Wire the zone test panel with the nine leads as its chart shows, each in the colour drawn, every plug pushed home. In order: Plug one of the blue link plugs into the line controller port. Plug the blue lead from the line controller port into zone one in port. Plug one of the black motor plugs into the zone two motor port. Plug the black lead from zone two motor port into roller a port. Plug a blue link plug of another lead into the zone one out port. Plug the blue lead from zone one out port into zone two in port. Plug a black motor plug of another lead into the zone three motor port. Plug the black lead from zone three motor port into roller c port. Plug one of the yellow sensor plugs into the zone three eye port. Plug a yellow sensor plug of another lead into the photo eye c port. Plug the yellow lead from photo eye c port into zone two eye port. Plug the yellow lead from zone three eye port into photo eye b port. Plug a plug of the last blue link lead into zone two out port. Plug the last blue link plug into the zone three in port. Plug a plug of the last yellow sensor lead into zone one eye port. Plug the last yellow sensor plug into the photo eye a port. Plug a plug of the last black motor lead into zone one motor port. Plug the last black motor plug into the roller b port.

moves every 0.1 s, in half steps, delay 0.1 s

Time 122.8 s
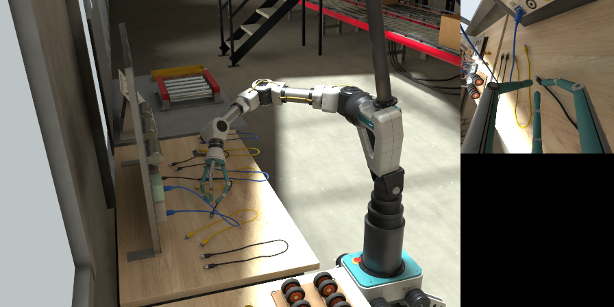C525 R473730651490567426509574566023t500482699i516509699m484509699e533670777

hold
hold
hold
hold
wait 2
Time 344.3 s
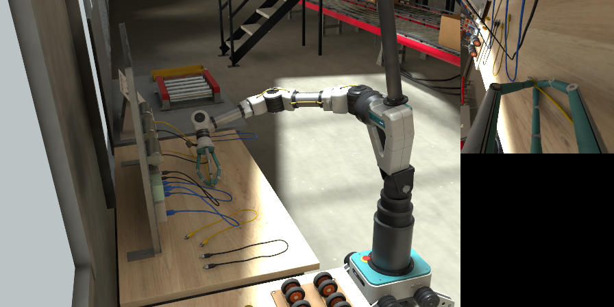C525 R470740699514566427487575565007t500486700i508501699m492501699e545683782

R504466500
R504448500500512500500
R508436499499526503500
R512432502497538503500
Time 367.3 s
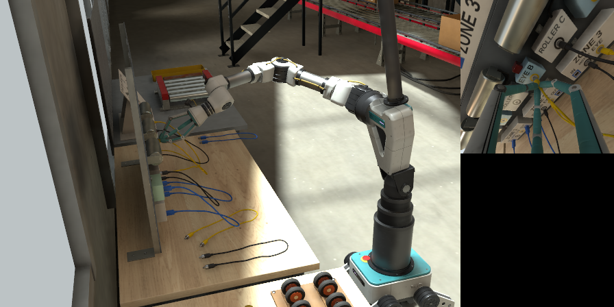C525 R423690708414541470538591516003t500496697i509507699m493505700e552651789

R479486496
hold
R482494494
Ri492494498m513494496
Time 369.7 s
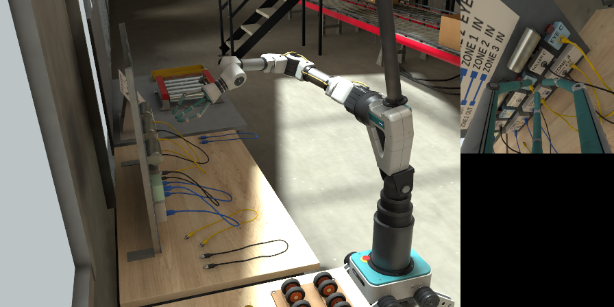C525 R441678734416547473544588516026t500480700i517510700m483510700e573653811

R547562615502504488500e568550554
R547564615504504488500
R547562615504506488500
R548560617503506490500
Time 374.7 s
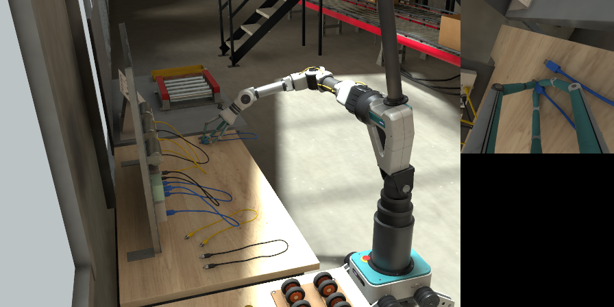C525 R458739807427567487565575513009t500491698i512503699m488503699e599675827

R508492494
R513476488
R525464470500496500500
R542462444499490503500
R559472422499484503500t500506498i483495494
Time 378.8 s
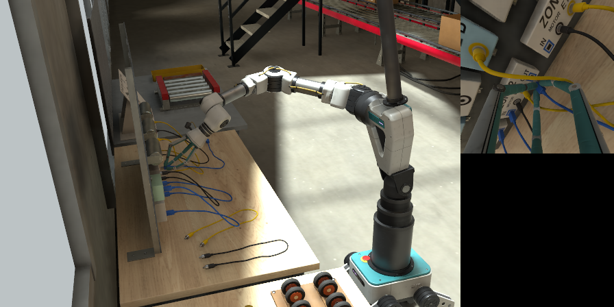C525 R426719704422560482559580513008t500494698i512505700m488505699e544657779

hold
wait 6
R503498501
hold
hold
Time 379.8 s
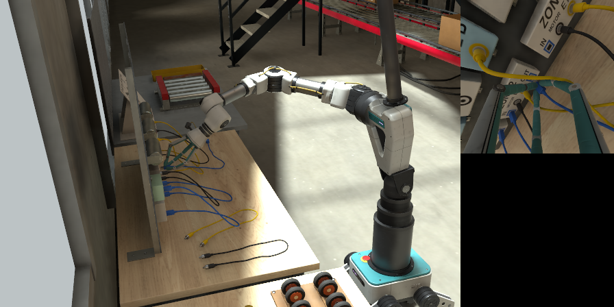C525 R426719704422560482559580513008t500494698i512505700m488505699e545658779

R504498498
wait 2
R494498496507502501500
R486496493512506502500
R483496490
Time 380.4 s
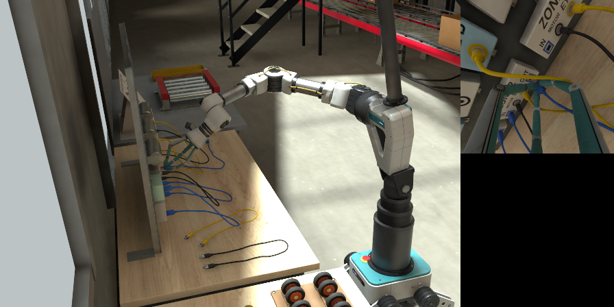C525 R425719704422560485559580514008t500494698i512505700m488505699e544657777

R484496492507504501500
R488496496
R488496496
R490496496
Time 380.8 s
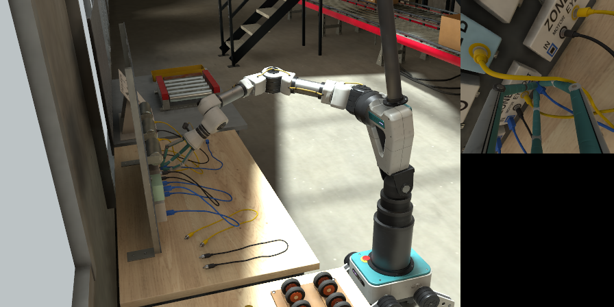C525 R422719703421560488558580516008t500494698i512505700m488505699e542657773

R490496496
R490496497
hold
hold
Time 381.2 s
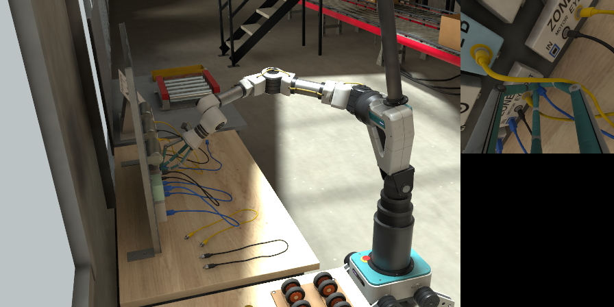C525 R421719703421560488559580516006t500497697i511507699m487504699e541657772

hold
hold
hold
Rt500509497i480487491m523491491
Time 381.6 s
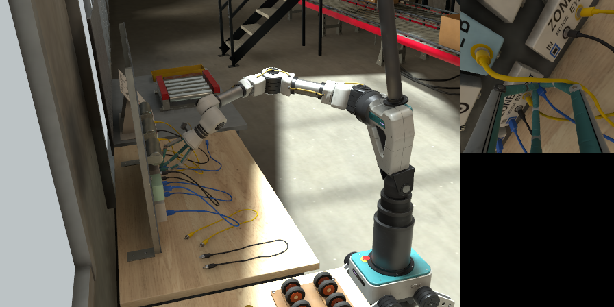C525 R421719703421560488559580516006t500497697i510508699m487503699e541657772

R494500500t500510496i478486490m524490490
Rm525490490
R491498499i478485490
R489498500
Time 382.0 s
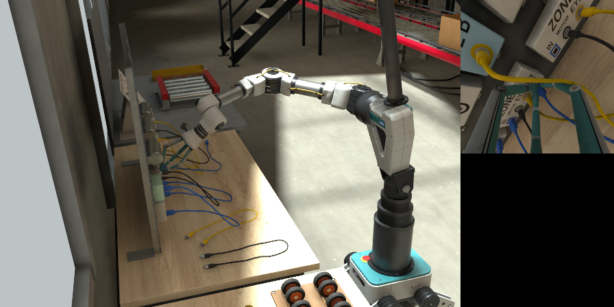C525 R420719702421560488559580516005t500499696i510509699m487503699e541658772

R489498500m525490490
hold
hold
hold
hold
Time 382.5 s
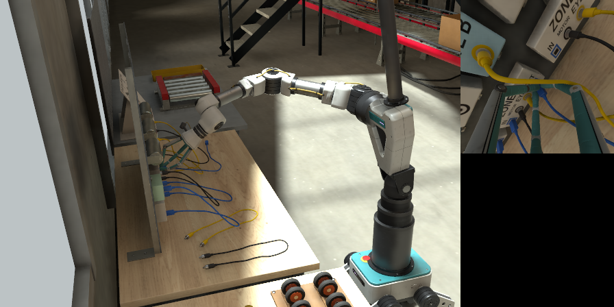C525 R420718702421561488559579516005t500500695i509510699m487503699e541658772

hold
R494502500t500510496i476480488m529490488
Rt500511495i476479487
R493502499m527495489
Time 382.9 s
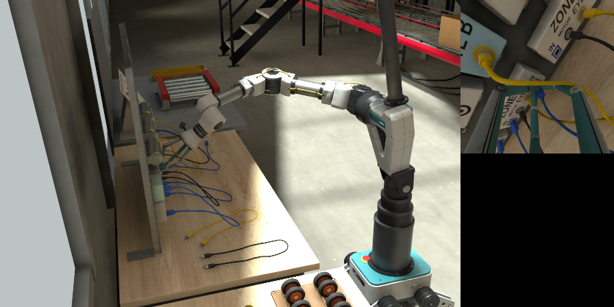C525 R419718703421560488558580516001t500503694i502508697m493494697e541658771

R498500494t500503500i488485494m518499494
R498500494t500486507i508496503m501509503
R496500495m504507502
Rt500487505m506506501
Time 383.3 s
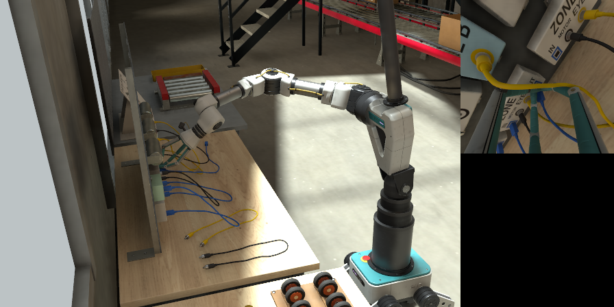C525 R418718703421560488558580516000t500502695i505507699m492495699e541658771

hold
Rm508505501
hold
hold
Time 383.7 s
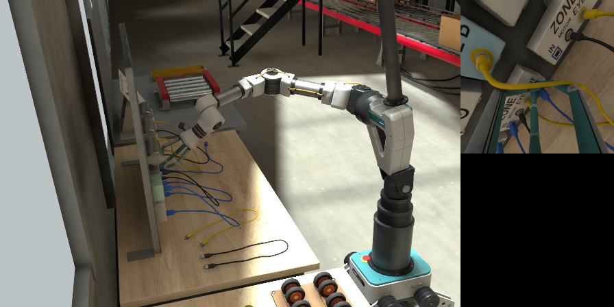C525 R418718703421560488558580516001t500501696i509505700m492495699e541658771

R496500495t500496502i493496497m511503497
Rt500504499i483490492m520498492
Rt500511495i474485487m530492486
Rt500511495i473484486m531491486
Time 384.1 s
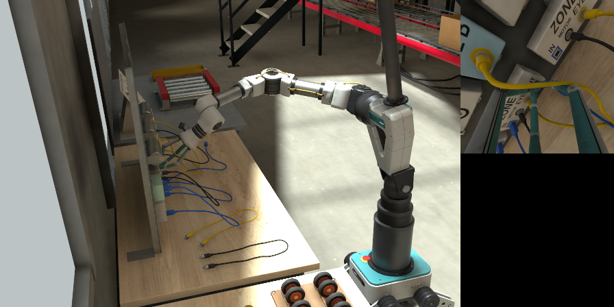C525 R418718703421560488558580516001t500503695i507505699m493495699e541658771

hold
hold
R502498499
hold
hold
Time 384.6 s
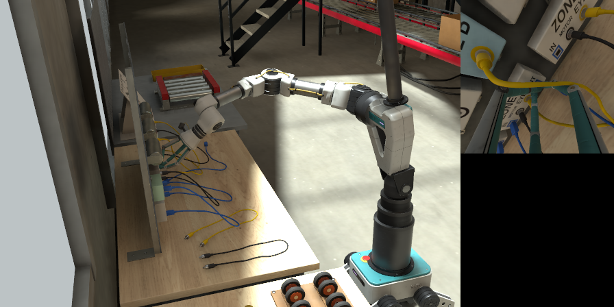C525 R418719702421560488558580516001t500505694i507505699m495495699e541658771

hold
hold
R518494501497498499500
R536492503496498500500
R553490502493496499500
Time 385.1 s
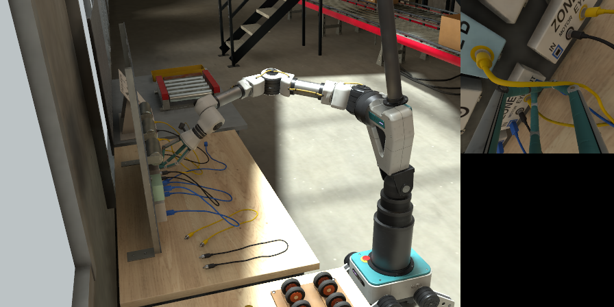C525 R419718702421560487558580516001t500505694i507505699m496494699e542658773

R561490501493496499500
R568490498
R576490497495498498500
R589490496e526490543
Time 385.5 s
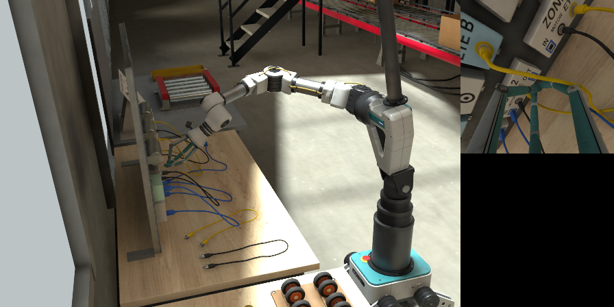C525 R429717703422560483559580514001t500505694i507505699m496493699e546657781

R599494494499500498500e529488544
R604498496501500497500e532486545
R608502499500498496500t500508497i474484487m526491486
R610506509502496495500t500501500i482488491m518496491
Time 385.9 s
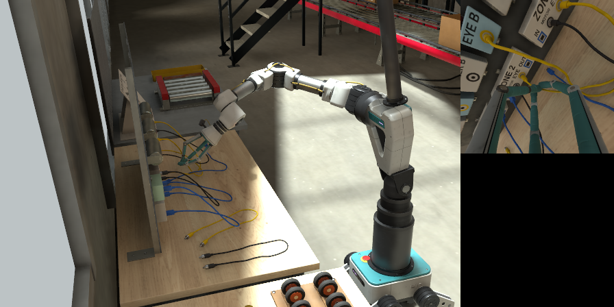C525 R445717702422561482559580513001t500505694i507505699m496493699e551654789

R611512517501494493500t500488503i496497497m501505497
R610520526503494492500t500479505i507503500m489512500e547508561
R605524530503492490500t500479505i508505501m489512501
R588534535503492492500
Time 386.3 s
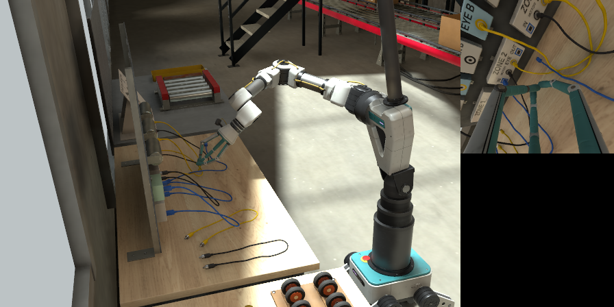C525 R463719705425563481561577516009t500490698i510506698m489500698e558655798

R568542539501490493500m498506501
R547548541500490496500i501500500
R534546540500490496500m501503500
R520532528
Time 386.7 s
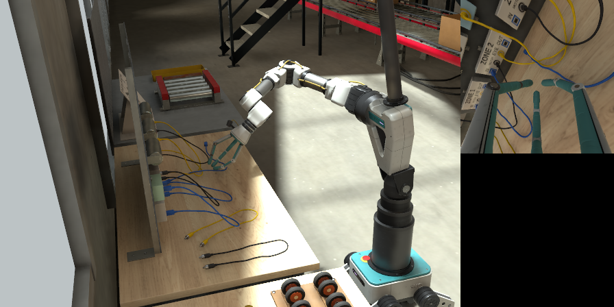C525 R474727712428566477563575520022t500482699i515509700m485508699e566660807

R511516515
hold
hold
hold
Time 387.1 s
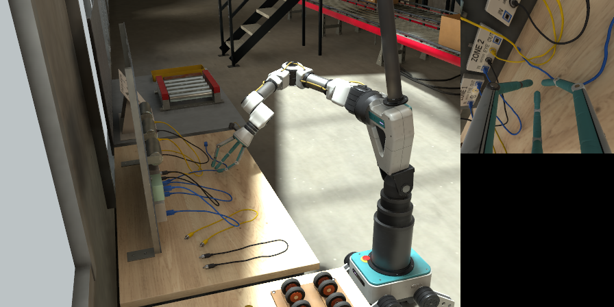C525 R476730715430567476563574521022t500482699i515509700m485509699e568662809

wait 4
R489496509500498500500
R473496520501496502500
R460496529501494502500
R457500533e506504504
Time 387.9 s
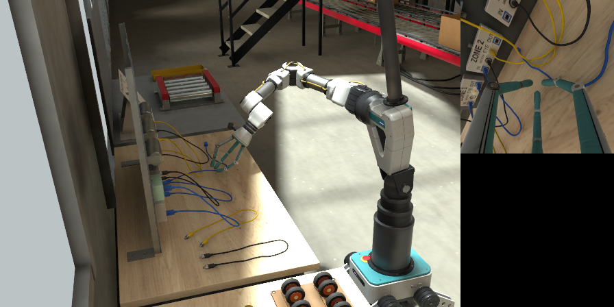C525 R473730717430567475563574522022t500482699i515509700m485509699e569662810

R467508524500496500500e503502503
R480518515
R493524505
R500526500t500502500i497499500m502499500
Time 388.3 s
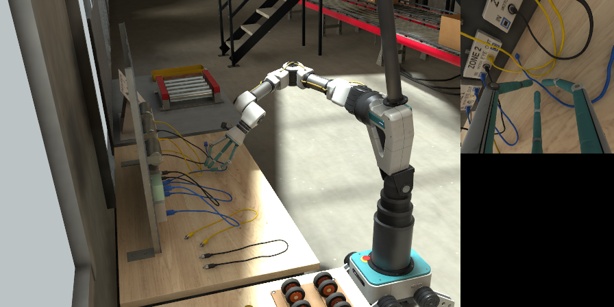C525 R467732720430567474563574524022t500482699i515509700m485509699e569663810

R504520498t500504500i496498500m504498500
R504514500t500504500i496497500m504498500
R504506500t500504500i496497500m504498500
R504502500t500504500i496497500m504498500
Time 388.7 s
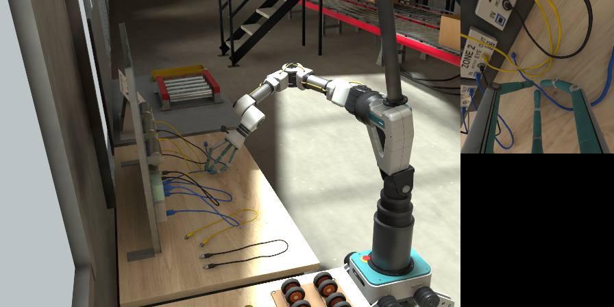C525 R467736721430567474562574524013t500486699i511506700m489507699e568664810

Rt500504500i495498500m504498500
R506500498t500504500i495498500m504497500
Rt500504500i495498500m504497500
R506496498t500505500i494497499m505497499
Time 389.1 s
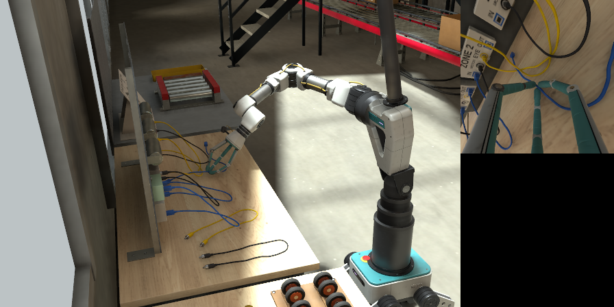C525 R468736721430567474562574524005t500491699i507504700m492505700e569664810

R506482498t500505500i493497499m506497499
R511468495502502499500t500506500i493496499m507497499
R528450489501506497500t500507499i497498499m507496499
R548440480502512495500t500508499m503499498
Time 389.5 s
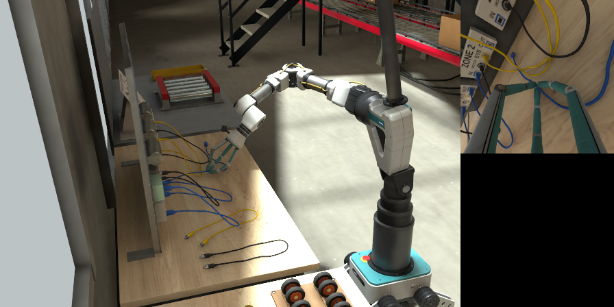C525 R469734721430567474563574523002t500493701i507503702m492504701e569663810

R564440472501516493500t500506498i491495497m508496497
R572446464503520490500t500509496i485492494m513492494e487464484
R578460457504522488500t500512494i481489491m518489492
R580472452506526482500i482490492
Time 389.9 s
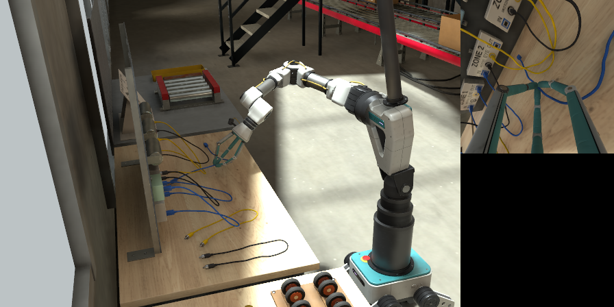C525 R478725717431570481568571518001t500495700i506503701m493504701e568658808

R582488447504528479500
R579498446504530479500
R573508451503526481500m517490493e449470434
R564518456502522484500e457476442
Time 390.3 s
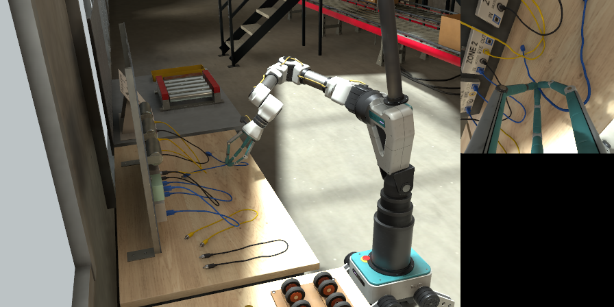C525 R492724709437578493577563508000t500495700i505503701m493504701e559652798

R554526463500518485500
R549532467500516485500
R549534467501514487500
R547538468501514487500
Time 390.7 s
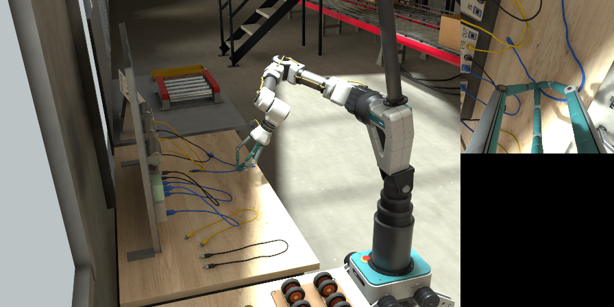C525 R501729704444583500583556500000t500495700i505503701m493504701e553649789

R545538467499514487500
R545538468499514487500
R544536469500512489500
R538532471501512491500
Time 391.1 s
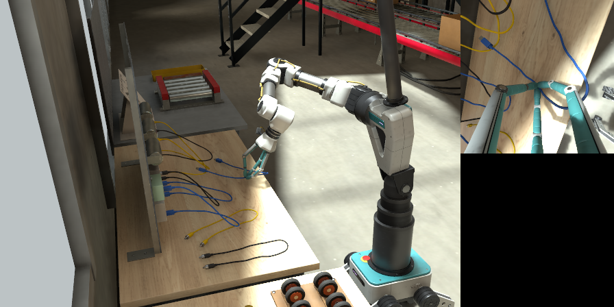C525 R509736699450587504586550493000t500495700i505503701m493504701e547651781

R527522480500508494500
R515510489
hold
hold
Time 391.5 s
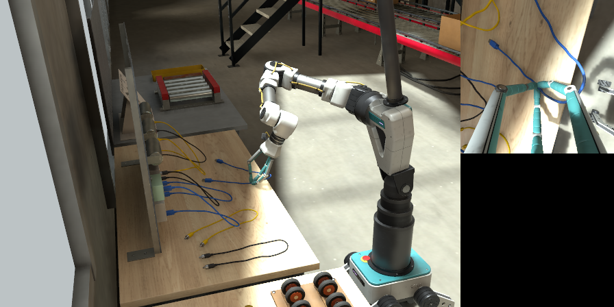C525 R513739697453588506587547489000t500495700i506502701m493504701e545652777

hold
hold
hold
hold
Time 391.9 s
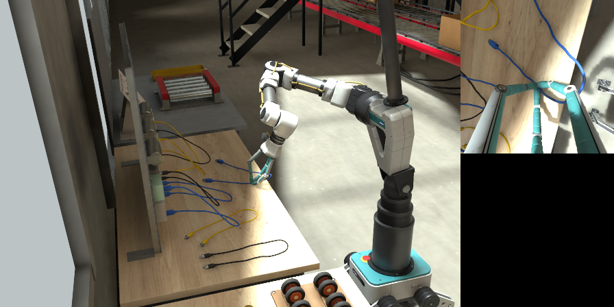C525 R513739696453588506587547489000t500495700i506502701m493503701e545652777

hold
hold
hold
hold
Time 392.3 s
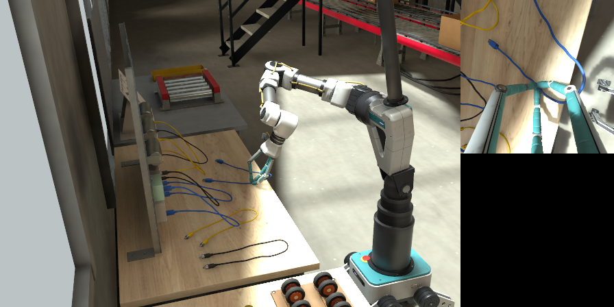C525 R513739696453588506587547489000t500495700i506502701m493503701e545652777

hold
hold
hold
R502500499t500511496i485492493m515492494
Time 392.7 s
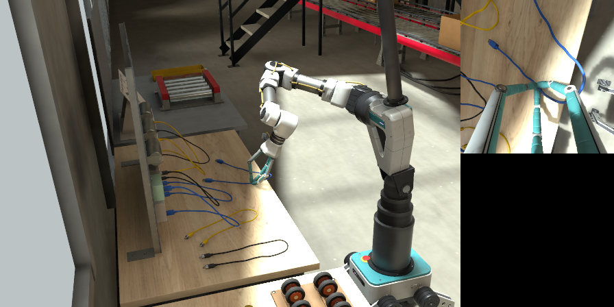C525 R513739696453588506587547489000t500495700i506502701m493503701e545652777

R499498498t500502498i494498496m506497496
R497498499t500491499i506504498m495504498
R496494500t500486500i511507499m491506499
R494480500t500485501i511508500m490507500
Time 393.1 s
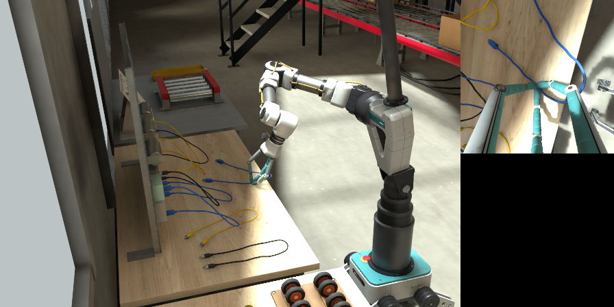C525 R513739696453588506588547489007t500490699i509504699m491505699e545652778

R492464501t500493501m492505501e510484509
R481444501t500499500i502502500m497502500e514474514
R467434505501500502500t500501500m501500500
R445444509502502510500i499499500m501499500
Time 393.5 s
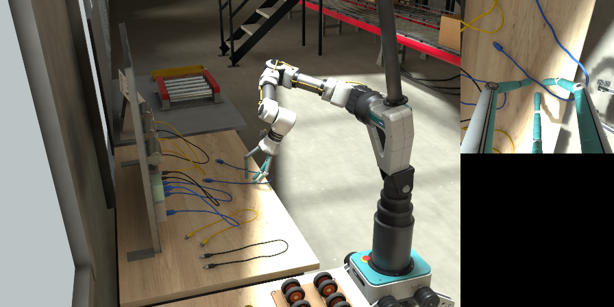C525 R510733697453588506588547489028t500480700i518511700m482511699e547648779

R429464516503504518500m501499500
R415488520505506528500
R410502522505506533500
R407510521505506534500e493512492
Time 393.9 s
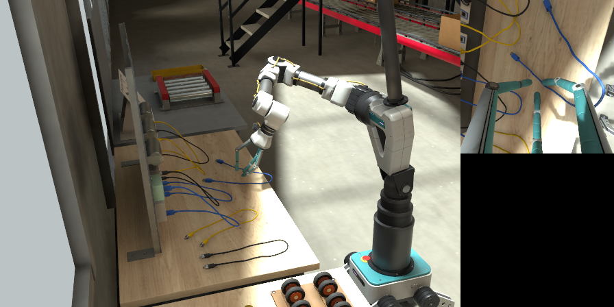C525 R498728700445583509582556488026t500480700i517510700m483510699e547648779

R407512521505506534500e491512489
R415512520506506530500
R429510516504504526500
R454506510503502518500
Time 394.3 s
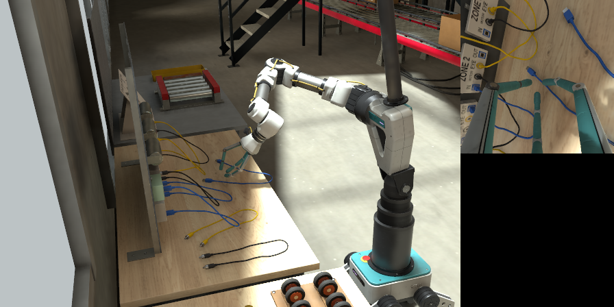C525 R481729703431571513570570487026t500480700i517510700m483510699e546649777

R478502505
hold
hold
hold
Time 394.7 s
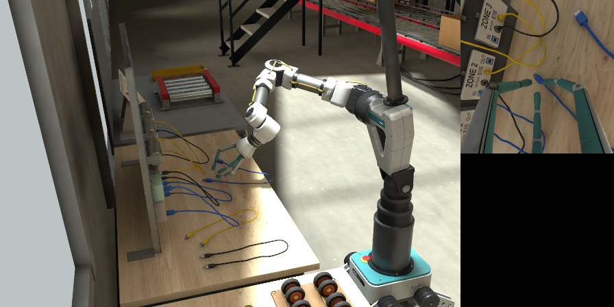C525 R477730705427567514566574488026t500480700i517510700m483510699e545650777

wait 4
R486506502500502500500
R470516506500504500500
R454526510500506500500
R453530511
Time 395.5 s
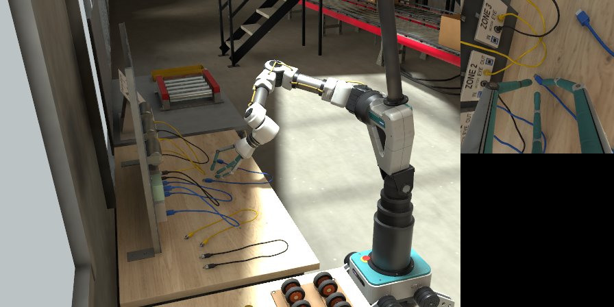C525 R474731705427567515566574487026t500480700i517510700m483510699e544652776

R462530507501504502500
R476528504
R487528501e493514494
R494526500t500503500i497498500m502499500e495510493
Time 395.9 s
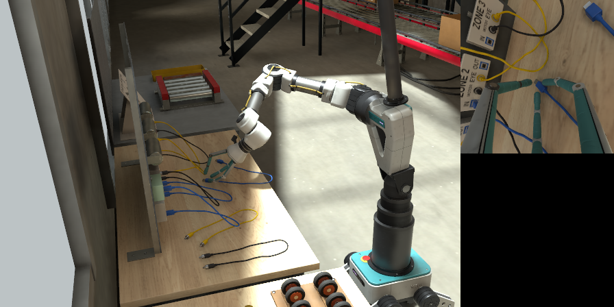C525 R467737707428567517565574485026t500480700i517510700m483510699e543655774

R500520500t500505500i495497500m504498500
Rt500505500m504499500
R504510500t500505500i495499500m504500501
R503508501499500498500t500505500i499503500m500503501
